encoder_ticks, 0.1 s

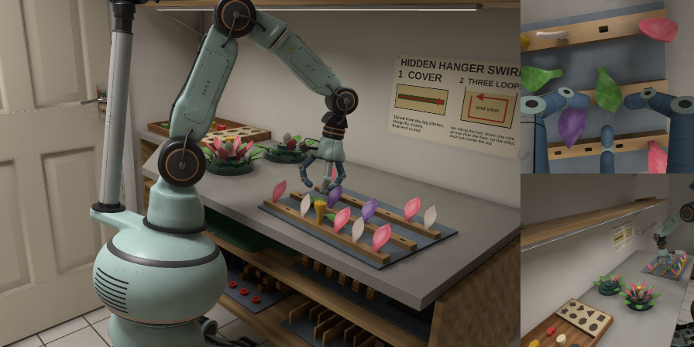R joints 44 8 116 3 60 -82, 230 -257 55, -20 8 -98, 80 59 -12, 48, tips 0 -32 133, 27 16 133, -28 16 133. Torso joints 167. Base. Camera -830 -818 499, 77 55 -32, 59 -81 2
2552,2136,3369,2086,2728,1111,48,0,-32,133,27,16,133,-28,16,133,167,0,0,2048

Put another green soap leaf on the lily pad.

2543,2147,3384,2077,2702,1133,48,0,-33,133,27,16,133,-27,16,133,167,0,0,2048
